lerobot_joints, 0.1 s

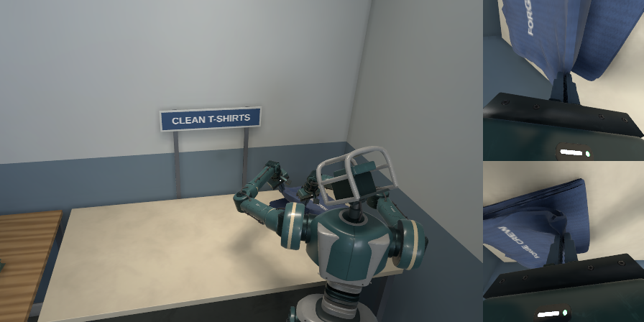R joints 91 -14 -92 58 -100 75 -146, 512 183 958, 27 17 -95, -64 77 -4, 6. L joints 71 49 -61 74 78 -69 64, 637 311 959, 46 -24 -86, -57 66 -49, 4. Torso joints 381. Base. Camera -1146 180 2045, 87 18 -46, 22 -98 3
{"right_j1.pos": 91.1, "right_j2.pos": -14.4, "right_j3.pos": -91.9, "right_j4.pos": 58.0, "right_j5.pos": -100.3, "right_j6.pos": 74.5, "right_j7.pos": -145.7, "right_grip.pos": 6, "left_j1.pos": 70.6, "left_j2.pos": 48.7, "left_j3.pos": -61.2, "left_j4.pos": 74.3, "left_j5.pos": 77.8, "left_j6.pos": -68.8, "left_j7.pos": 63.9, "left_grip.pos": 3, "t1.pos": 381.2, "forward.pos": 0.0, "left.pos": 0.0, "turn_left.pos": 0.0}

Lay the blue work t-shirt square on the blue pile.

{"right_j1.pos": 90.5, "right_j2.pos": -14.8, "right_j3.pos": -92.0, "right_j4.pos": 57.5, "right_j5.pos": -100.2, "right_j6.pos": 74.1, "right_j7.pos": -146.0, "right_grip.pos": 5, "left_j1.pos": 70.2, "left_j2.pos": 48.9, "left_j3.pos": -61.3, "left_j4.pos": 74.3, "left_j5.pos": 77.9, "left_j6.pos": -68.8, "left_j7.pos": 63.6, "left_grip.pos": 0, "t1.pos": 381.3, "forward.pos": -0.1, "left.pos": 0.1, "turn_left.pos": 0.0}
